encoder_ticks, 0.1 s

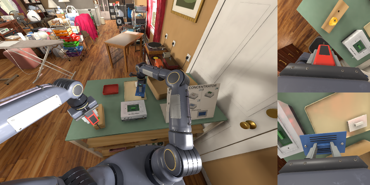R joints 6 58 24 57 -41 75 -46, 622 -175 130, 0 0 -100, 93 -37 0, 43. L joints -44 3 -23 114 -19 72 63, 331 176 276, 0 0 -100, 57 -82 0, 42. Torso joints 583. Base. Camera 41 -10 736, 65 -16 -74, -24 -97 0
2118,2708,2318,2701,1576,2898,1520,43,1550,2080,1782,3341,1836,2869,2760,42,583,0,0,2048

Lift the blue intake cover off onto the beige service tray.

2124,2743,2330,2627,1564,2927,1395,32,1550,2080,1783,3340,1837,2871,2760,28,583,0,0,2048
